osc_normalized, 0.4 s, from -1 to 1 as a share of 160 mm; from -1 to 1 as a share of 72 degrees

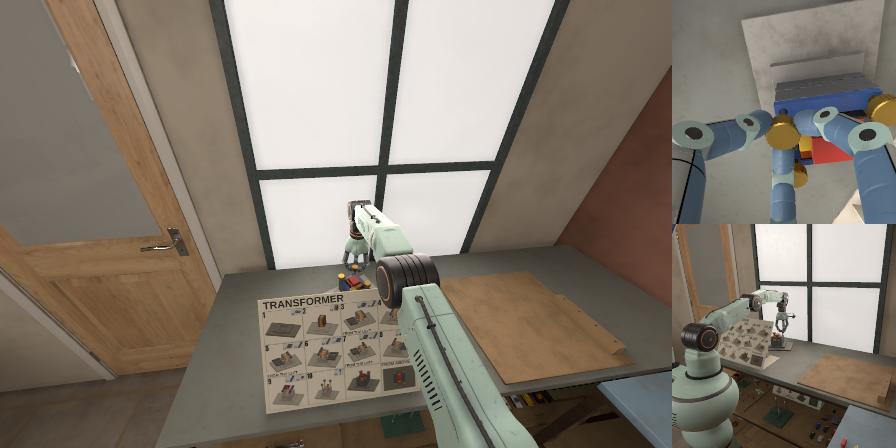R 699 37 117, -3 2 -100, -97 26 3, 19, tips 0 -18 146, 15 8 146, -15 8 146. Base. Camera 57 198 734, 84 -11 -53, -13 -99 0

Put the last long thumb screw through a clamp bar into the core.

[-0.001, 0.000, -0.058, 0.000, 0.000, 0.000, 0.94, 0.000, 0.000, 0.000, 0.000, 0.000, 0.000, 0.000, 0.000, 0.000, 0.000, 0.000, 0.000]
